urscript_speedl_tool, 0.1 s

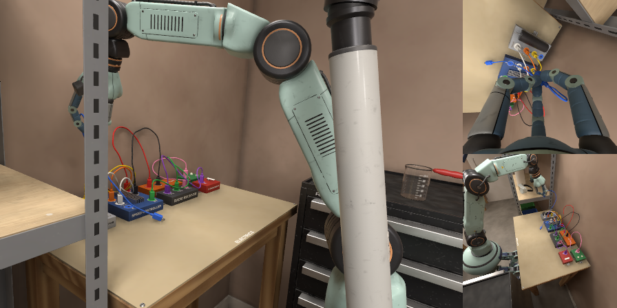R -323 101 720, -30 93 19, -78 -36 51, 4, tips 0 -5 141, 12 2 144, -12 1 144. Base. Camera 356, 1 19 98, 100 -8 0

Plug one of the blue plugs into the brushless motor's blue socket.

speedl(in_tool([-0.026, 0.044, 0.218, -0.44, 0.29, -0.69]), a=5)
rq_move(255)
set_thumb([0.000, 0.000, 0.000])
set_index([0.000, 0.000, 0.000])
set_middle([0.000, 0.000, 0.000])
set_base([0.000, 0.000, 0.00])
